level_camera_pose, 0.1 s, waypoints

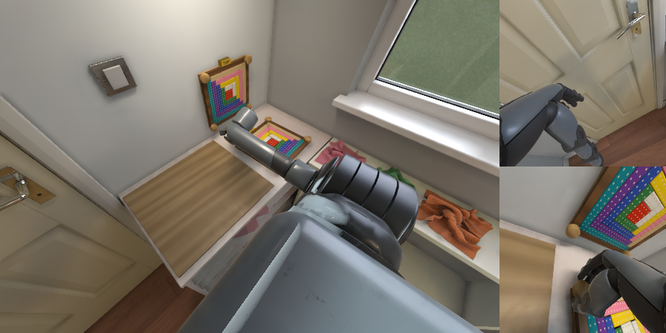R -59 600 637, 1 100 0, -28 0 96, 36, tips 16 21 123, 26 72 125, 6 74 125, -13 42 56. L -643 404 -155, 0 100 0, 77 0 -64, 96, tips 17 13 122, 29 -106 123, 6 -107 125, -18 -107 121. Base. Head -50 51. Camera 639, 0 78 63, 100 0 0
R485650409501600500472500596036t500500500i500500500m500500500r500500500 L339601211500600500577500436096t500500500i500500500m500500500r500500500 B500500500 E500500

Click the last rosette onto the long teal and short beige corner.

R485650409501600500472500596038t500499500i500502500m500501500r500499506 E501500
